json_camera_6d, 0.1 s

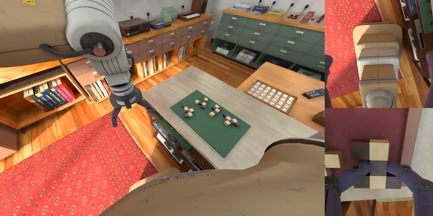R 725 279 444, 1 60 80, 83 -45 32, 16, tips 0 -17 145, 0 15 146. L -106 38 413, 1 62 79, 93 -29 21, 126, tips 0 75 146, 0 -74 147. Base. Camera 583, -1 -61 -79
{"right": {"position": [0.725, 0.279, 0.444], "rotation": [-0.553, -0.659, 0.510, 0.833, -0.447, 0.325], "gripper": 0.016, "thumb": [0.000, -0.017, 0.145], "index": [0.000, 0.015, 0.146]}, "left": {"position": [-0.106, 0.038, 0.413], "rotation": [-0.357, -0.732, 0.580, 0.934, -0.287, 0.212], "gripper": 0.126, "thumb": [0.000, 0.075, 0.146], "index": [0.000, -0.074, 0.147]}, "base": [0.000, 0.000, 0.000]}

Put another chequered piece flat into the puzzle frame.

{"right": {"position": [0.725, 0.282, 0.448], "rotation": [-0.552, -0.660, 0.509, 0.833, -0.446, 0.326], "gripper": 0.001, "thumb": [0.000, 0.012, 0.130], "index": [0.000, -0.025, 0.121]}, "left": {"position": [-0.106, 0.039, 0.413], "rotation": [-0.357, -0.732, 0.580, 0.934, -0.287, 0.213], "gripper": 0.126, "thumb": [0.000, 0.075, 0.146], "index": [0.000, -0.074, 0.147]}, "base": [0.000, 0.000, 0.001]}
